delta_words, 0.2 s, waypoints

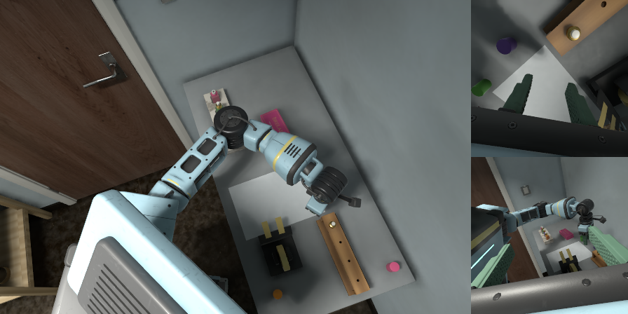R -4 729 -178, -5 7 100, 100 2 4, 110. L 141 1043 253, -1 100 2, -57 1 -82, 49. Base. Camera 1171, -10 92 37, 99 11 0

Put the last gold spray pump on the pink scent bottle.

R left 1 up 1 tipaway 0 L right 30 down 10 near 40 ccw 7 tipright 1 B499500500
